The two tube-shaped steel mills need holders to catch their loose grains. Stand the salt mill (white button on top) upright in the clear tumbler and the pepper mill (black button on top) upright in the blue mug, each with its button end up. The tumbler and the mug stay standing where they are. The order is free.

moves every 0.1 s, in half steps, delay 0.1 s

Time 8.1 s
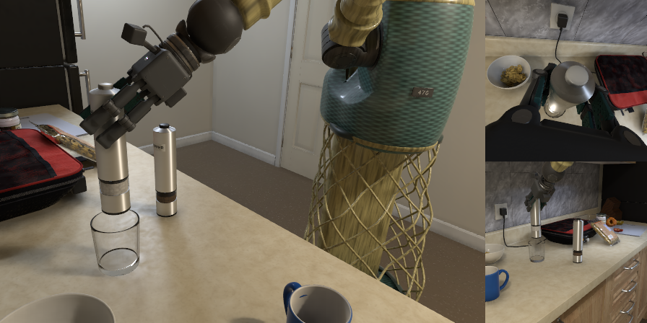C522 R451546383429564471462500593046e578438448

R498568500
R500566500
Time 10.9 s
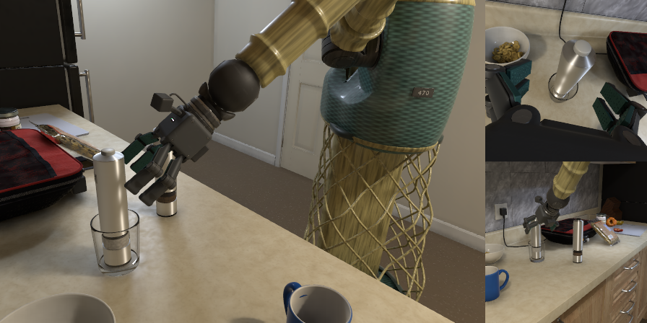C522 R462569388431567473465501594112e585453437

R582484548506516477500
R579482555506516477500
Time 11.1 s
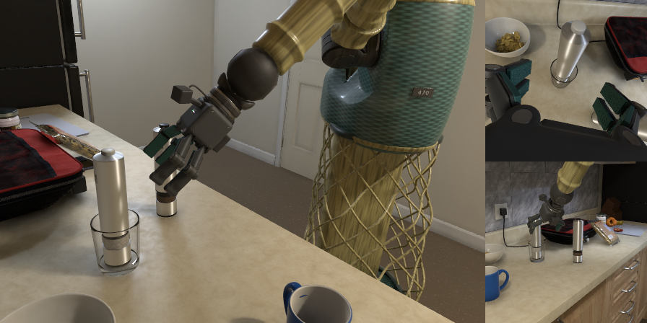C522 R472567393435573478471503596112e589445442

R576482561506516477500e488420567
R568482571506516477500e477420573
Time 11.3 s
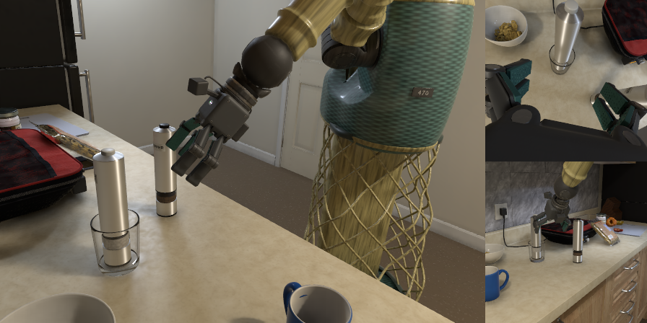C522 R481565399440578483477503597112e590437449

R553480580506516477500e467424575
R526478587506516477500e445426579
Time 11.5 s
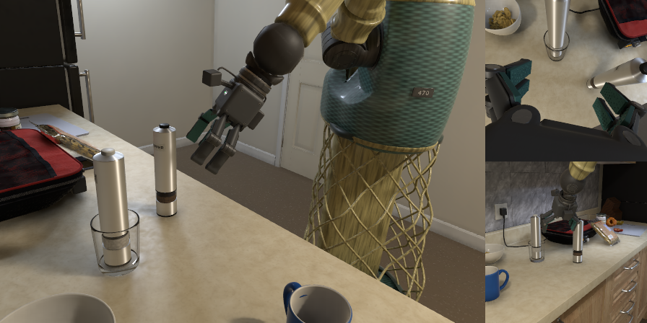C522 R488563407446583488483503598112e588428457

R500474587506516477500
R470476581504516477500
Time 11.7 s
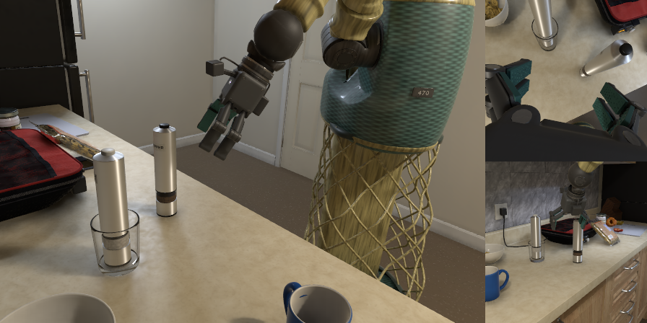C522 R490560416452587492488502599112e584420465

R451478568504514479500
R453484551505512483500
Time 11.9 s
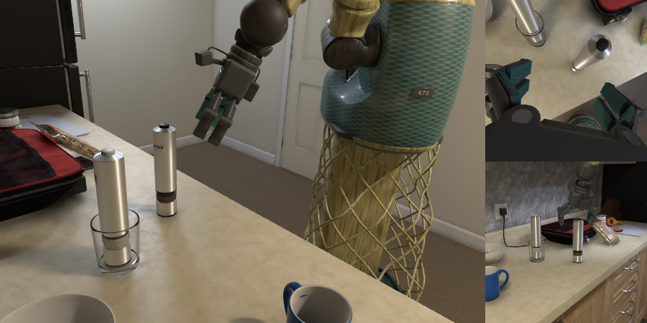C522 R486557424459591496494502600112e574414473

R463490533504508487500
R482494515
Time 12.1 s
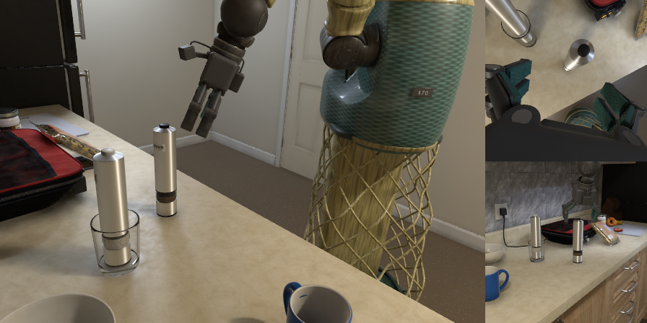C522 R481556429465594499498501600112e564411480

R497496505502502500500
hold
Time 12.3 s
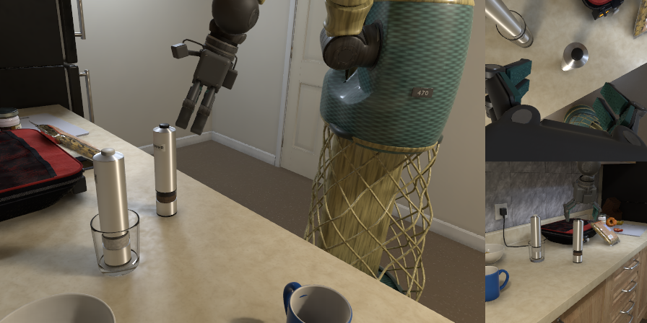C522 R480556430466594499499500600112e560410482

hold
R482518501
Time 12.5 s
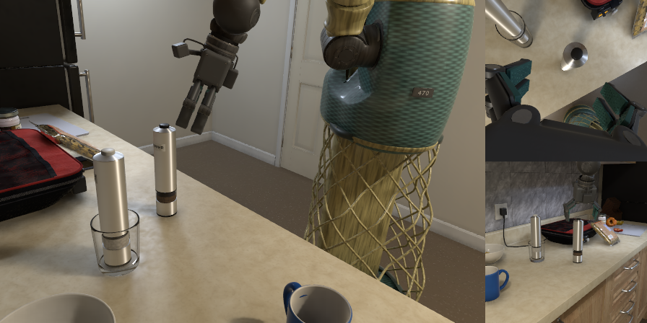C522 R480555430466594500499500600112e560410482

R462534503
R451546501
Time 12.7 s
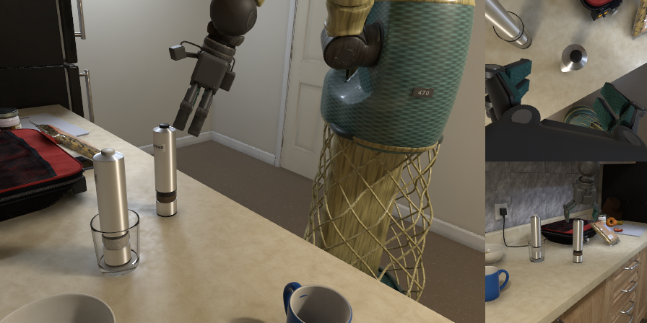C522 R477558431466594500499500600112e559411481

R451546501
R460538503
